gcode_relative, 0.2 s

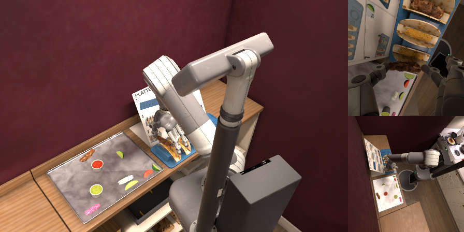R 494 1 990, -1 0 -100, -88 -47 1, 83, tips 0 -55 176, 30 106 171, 0 51 178, -30 104 171. Base. Camera -422 524 2083, 63 -39 -67, -48 -87 5

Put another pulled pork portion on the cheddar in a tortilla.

G91 G1 X2.9 Y-47.8 Z-2.5 A0.0 B0.2 C-7.5 S67.6
